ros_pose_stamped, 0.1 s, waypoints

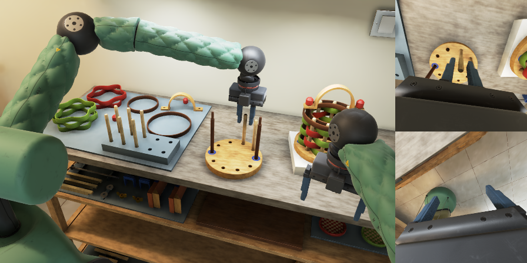R 524 -486 138, 0 0 -100, 0 -100 0, 110. L 775 -152 126, 0 1 -100, 18 -98 -1, 28. Camera -93 -517 718, 70 44 -57, 53 -85 -1
right_pose: {position: {x: 0.5243, y: -0.4860, z: 0.1381}, orientation: {x: 1.000, y: 0.000, z: -0.001, w: 0.000}}
right_gripper: {position: 0.1100}
left_pose: {position: {x: 0.7750, y: -0.1523, z: 0.1256}, orientation: {x: -0.996, y: -0.089, z: -0.002, w: 0.003}}
left_gripper: {position: 0.0279}

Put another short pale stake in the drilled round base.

right_pose: {position: {x: 0.5247, y: -0.4862, z: 0.1377}, orientation: {x: 1.000, y: 0.000, z: -0.001, w: 0.001}}
left_pose: {position: {x: 0.7754, y: -0.1523, z: 0.1265}, orientation: {x: -0.996, y: -0.085, z: -0.002, w: 0.002}}
